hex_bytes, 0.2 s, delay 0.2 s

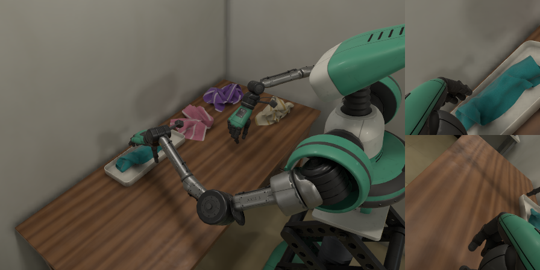R 129 847 1032, 0 100 0, -70 1 -72, 13, tips 15 27 124, 15 66 125, 7 44 74, -10 40 66, -21 39 60. L -247 823 944, -12 98 13, 64 18 -75, 96, tips 15 12 123, 21 -106 124, 4 -106 125, -13 -107 121, -28 -104 102. Base. Camera 1708, -2 62 78, 100 4 0

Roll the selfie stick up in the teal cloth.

800800800800800800DD280080080080080080080080080080080080080080080080080080080080080000080080080080080080080080080080080080080080080091A800800
